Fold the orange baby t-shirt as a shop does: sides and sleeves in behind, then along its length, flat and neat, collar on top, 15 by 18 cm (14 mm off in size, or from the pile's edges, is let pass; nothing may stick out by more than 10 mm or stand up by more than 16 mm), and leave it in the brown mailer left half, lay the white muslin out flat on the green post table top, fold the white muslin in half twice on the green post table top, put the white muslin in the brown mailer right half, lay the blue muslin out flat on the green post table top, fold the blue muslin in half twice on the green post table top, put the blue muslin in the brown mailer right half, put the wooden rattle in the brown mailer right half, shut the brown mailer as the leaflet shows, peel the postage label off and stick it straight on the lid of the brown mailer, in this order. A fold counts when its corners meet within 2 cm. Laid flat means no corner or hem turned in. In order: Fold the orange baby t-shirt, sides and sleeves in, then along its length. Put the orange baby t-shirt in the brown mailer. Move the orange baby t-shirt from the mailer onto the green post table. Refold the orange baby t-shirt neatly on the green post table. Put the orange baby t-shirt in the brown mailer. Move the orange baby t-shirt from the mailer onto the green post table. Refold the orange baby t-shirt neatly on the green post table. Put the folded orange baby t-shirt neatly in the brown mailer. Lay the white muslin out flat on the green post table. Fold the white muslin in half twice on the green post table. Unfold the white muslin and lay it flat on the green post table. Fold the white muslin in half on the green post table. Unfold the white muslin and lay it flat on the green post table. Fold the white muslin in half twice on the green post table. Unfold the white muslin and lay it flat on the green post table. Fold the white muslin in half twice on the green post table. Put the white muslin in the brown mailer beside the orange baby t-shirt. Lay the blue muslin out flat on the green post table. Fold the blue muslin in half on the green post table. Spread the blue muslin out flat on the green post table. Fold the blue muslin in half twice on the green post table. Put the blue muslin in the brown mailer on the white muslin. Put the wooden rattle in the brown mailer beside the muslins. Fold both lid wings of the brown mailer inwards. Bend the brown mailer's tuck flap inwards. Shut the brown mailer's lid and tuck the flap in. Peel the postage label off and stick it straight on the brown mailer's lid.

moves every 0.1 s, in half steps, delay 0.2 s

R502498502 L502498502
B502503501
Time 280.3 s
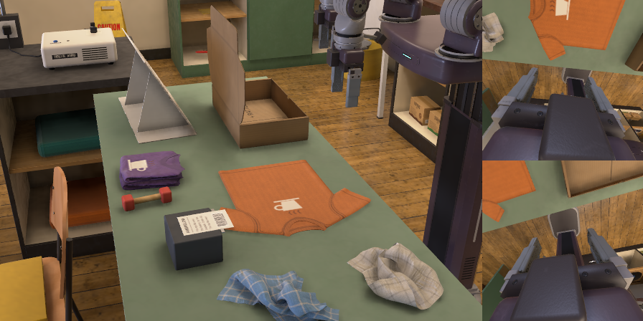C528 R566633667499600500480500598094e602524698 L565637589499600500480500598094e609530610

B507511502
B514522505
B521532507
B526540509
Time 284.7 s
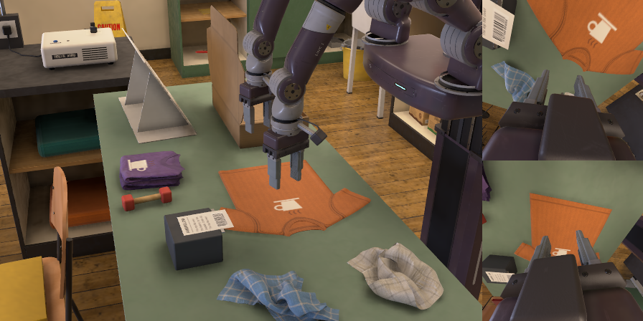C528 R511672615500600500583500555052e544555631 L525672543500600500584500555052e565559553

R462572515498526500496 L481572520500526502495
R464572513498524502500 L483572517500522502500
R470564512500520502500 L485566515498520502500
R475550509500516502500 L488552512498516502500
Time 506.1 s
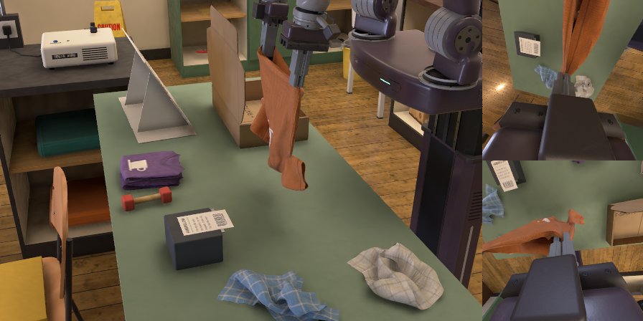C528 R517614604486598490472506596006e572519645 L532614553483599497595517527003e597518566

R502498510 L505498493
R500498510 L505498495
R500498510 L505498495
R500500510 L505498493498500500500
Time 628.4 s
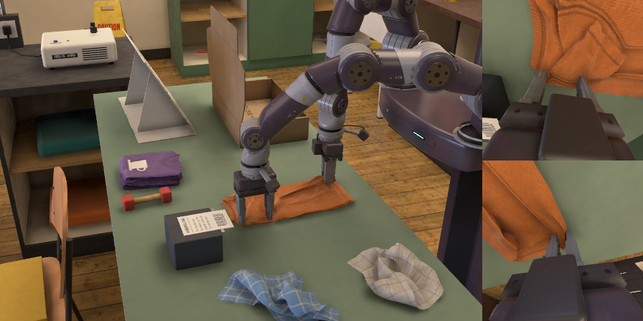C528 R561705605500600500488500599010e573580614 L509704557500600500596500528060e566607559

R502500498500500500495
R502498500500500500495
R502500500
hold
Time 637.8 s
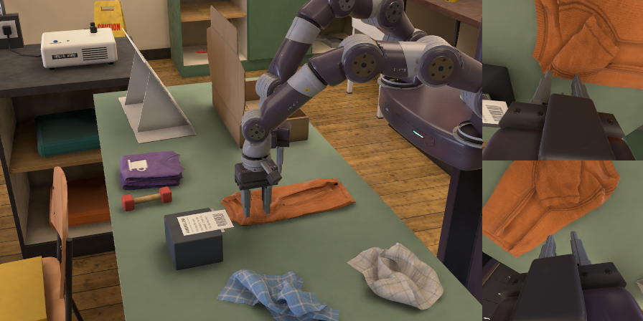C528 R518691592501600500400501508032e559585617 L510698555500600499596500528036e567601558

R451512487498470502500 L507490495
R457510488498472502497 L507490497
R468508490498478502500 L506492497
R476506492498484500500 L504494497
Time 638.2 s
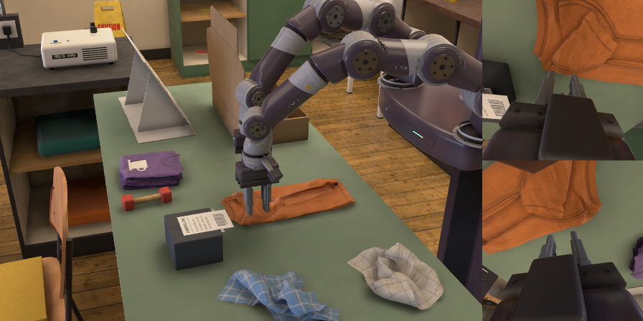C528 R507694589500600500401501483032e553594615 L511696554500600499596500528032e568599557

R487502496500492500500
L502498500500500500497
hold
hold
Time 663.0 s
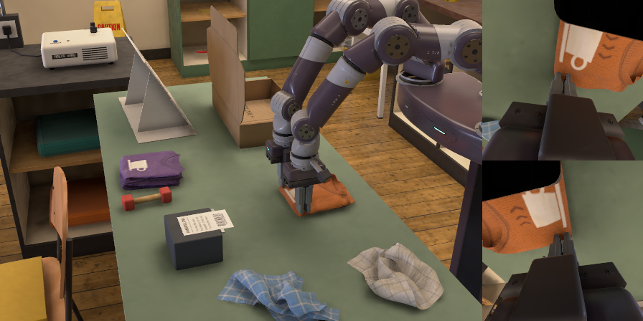C528 R531704596500600501404501473007e570594619 L540704564501600500596499528007e586595564

L502508500
R502504502 L502504500
R501488504 L502488502
R499468506 L499470504
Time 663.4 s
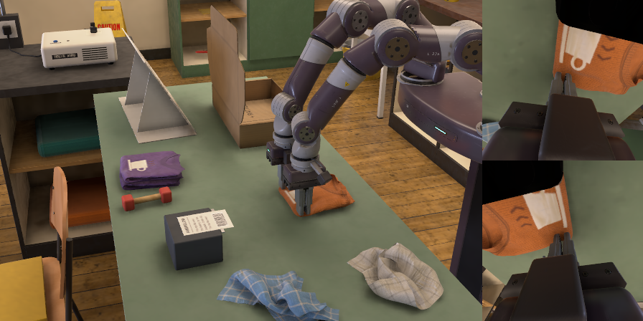C528 R531704596500600500404500473007e570594619 L540704564501600500596500528007e586595564

R493452518 L493466518
R490450532 L489472530
R487468539 L485484537
R485490537 L484498536
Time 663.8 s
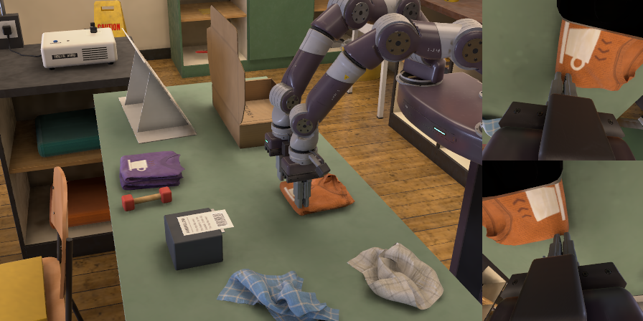C528 R529696600500600500404500473007e571588622 L538698568501600500596499528007e587592567

R488498523 L490514522
R497498507 L499528506
L504528499
L504522499
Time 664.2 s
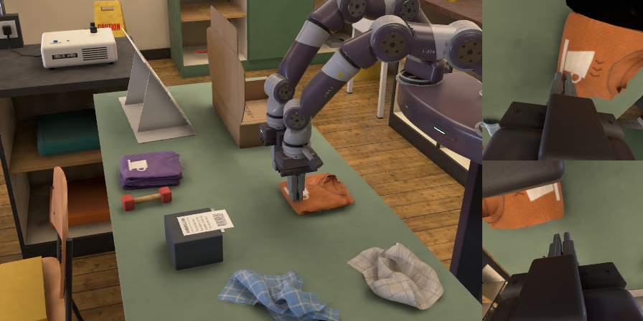C528 R527695605500600500404500473007e570587626 L536701573501600499596499528007e585596570

L502516500
L502510500
hold
L504506497
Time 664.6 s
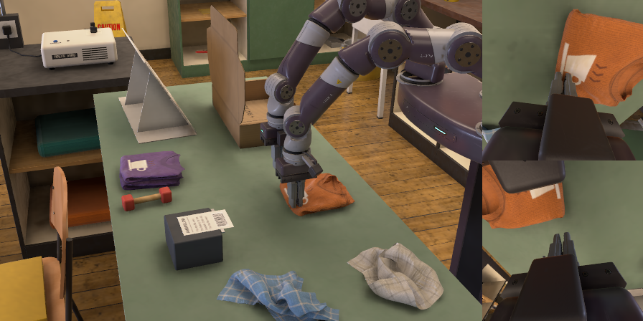C528 R527695605500600501404500473007e570587625 L536704573501600499596499528007e584598570

R501500496 L504488497
R504498491 L506470491
R510498476 L514456475
R515498459 L523454461
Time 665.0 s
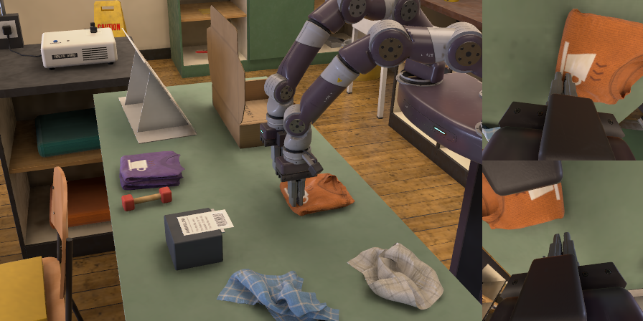C528 R527695604500600501404501473007e570587625 L536701572501600500596499528007e585595569

R517498448 L528470452
R518500444 L526488446
R516510444 L526498446
R515524448 L526500452
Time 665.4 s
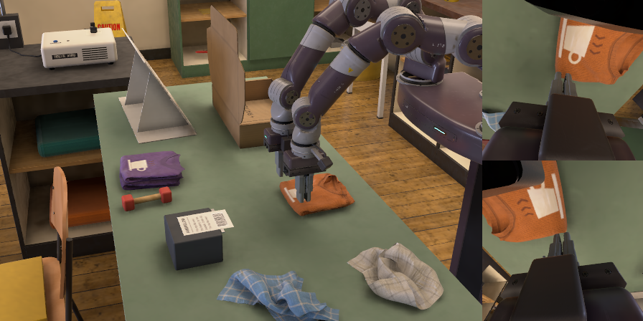C528 R530695594500600501404500473007e573589619 L541695562500600500596500528007e589588563

R508530468 L517498472
R504532491 L508498490
R503530504
R503524504
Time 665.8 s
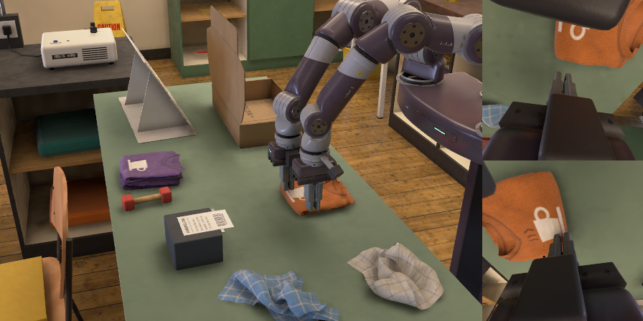C528 R532701586500600501404501473007e572595614 L545695555501600500596499528007e590586559

R502514502 L500498502
R502508502
hold
hold
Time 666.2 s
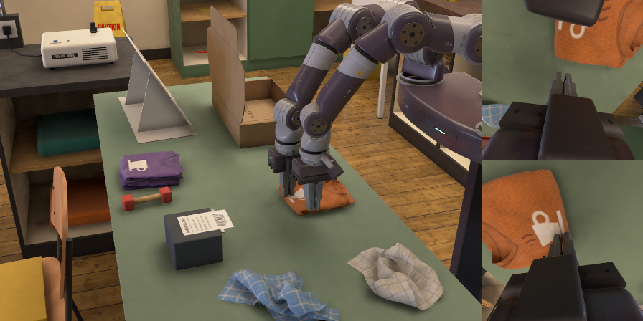C528 R532705586500600501404500473007e572597613 L545695555501600500596499528007e590586559

hold
R502504502498502500505 L502498502500500500513
R502494502 L509490502
R503482504500500500508 L515482505500500500525
R503466504 L522474508
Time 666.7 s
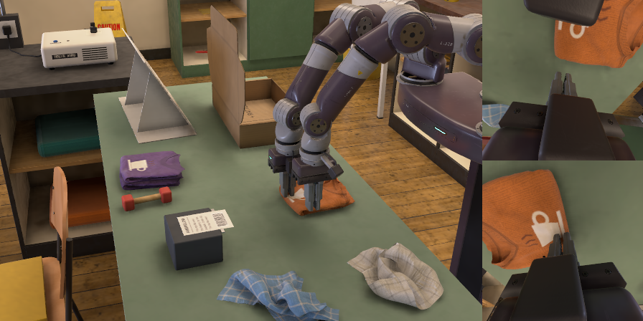C528 R532704586500600500404500473012e572597614 L545695555501600500596499528020e591585559

R503454506500500500512 L526470509500500500506
R511452514 L527470511
R518454521500500500513 L523476514500500500506
R528458531 L519480515
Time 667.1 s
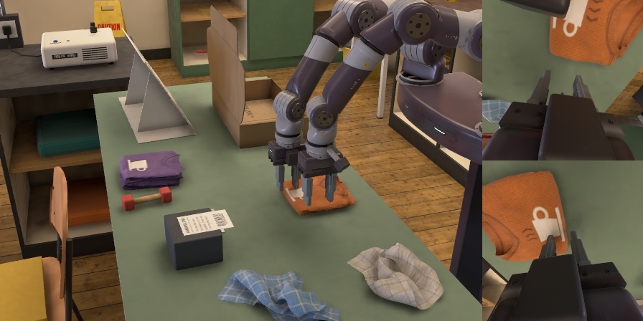C528 R532697587500600500404500473032e574590616 L549689557500600500596500528046e595579560

R538462540500500500510 L517484515500500500505
R542466541 L515484515
R540470537502500500505 L515486513
R530476529 L510488510
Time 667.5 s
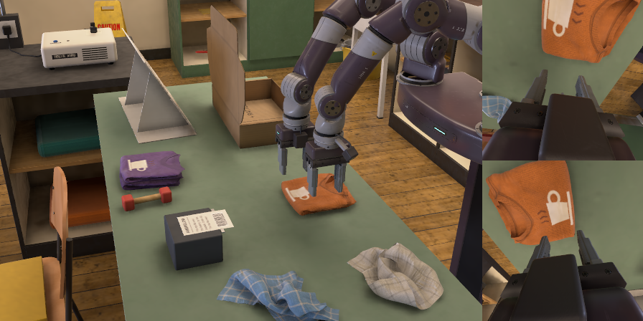C528 R539688595499600500404499473055e580578621 L553685560500600499596500528057e599575562

R521482523 L508492509
R510490512
L502498502500500500503
hold
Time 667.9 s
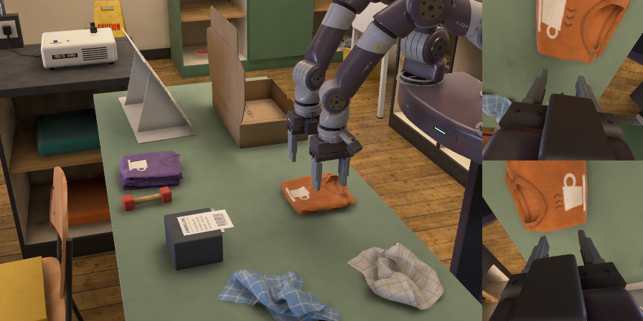C528 R545684600499600500404499473060e583573624 L555683562500600499596500528057e600573563

R502498500
hold
hold
hold
R498512498500500500506 L497512507500500500505
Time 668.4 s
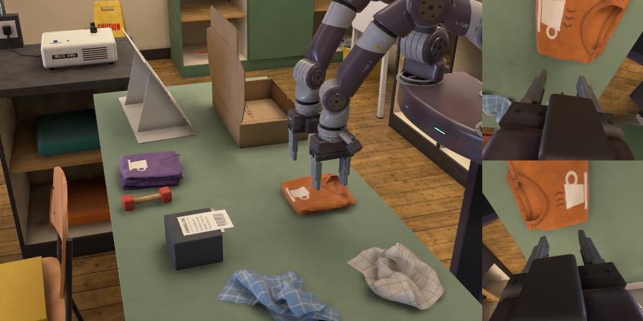C528 R545684600500600501404500473060e583573624 L555683562500600499596500528060e600573563

R495526497500500500512 L492528512500500500511
R493532497 L488532514
R493532497500500500506 L488532514500500500517
R495530497 L490532514
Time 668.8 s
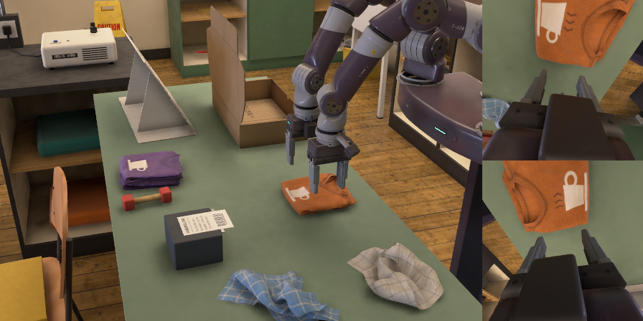C528 R543688600500600501404500473072e581577623 L553688564500600499596500528060e597577564

R495528497 L492528514
R498516498 L496516509
L498504502
R502498500
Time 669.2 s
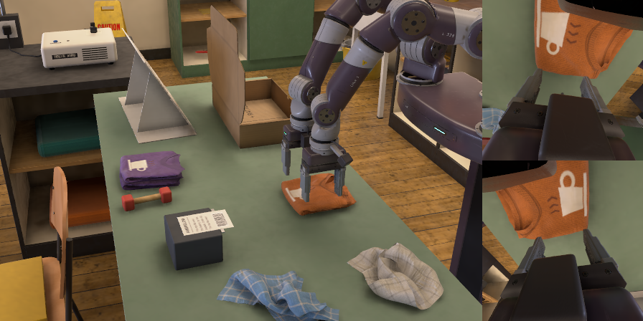C528 R542695599500600501404500473078e578582621 L551694567501600499596499528077e593582566

hold
R502500500 L502500500
R502512500 L502512500
R502526498 L502526502
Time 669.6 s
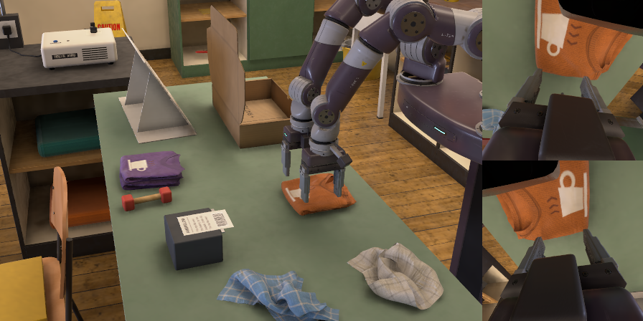C528 R542695599500600501404500473078e578582621 L551694567500600500596500528077e593582566

R502534498 L504532501
R502534500 L502532500
R502530502 L502528500
R502522502 L502522502
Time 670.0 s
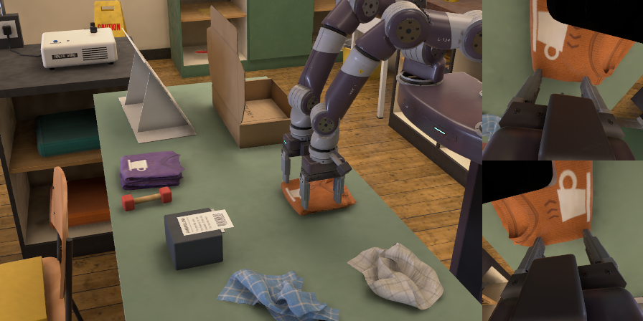C528 R542702599500600501404500473078e576587619 L551701567501600500596499528077e591587566

R502514502 L502514502
R502510502 L502510500
L502512500
hold
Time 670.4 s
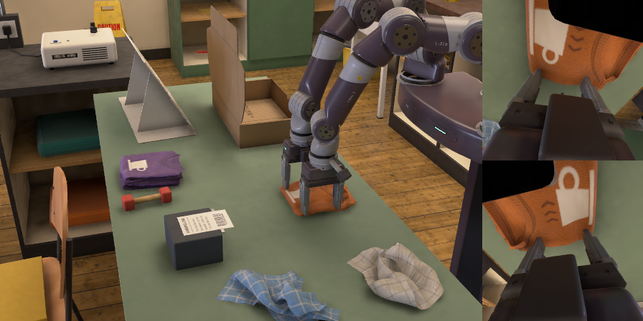C528 R542704599499600500404500473078e575589619 L551704567500600500596500528077e590590566

hold
R502506502 L504506499
R502488502 L504490499
R505470503 L504472501
R513466504500500500500 L511466504
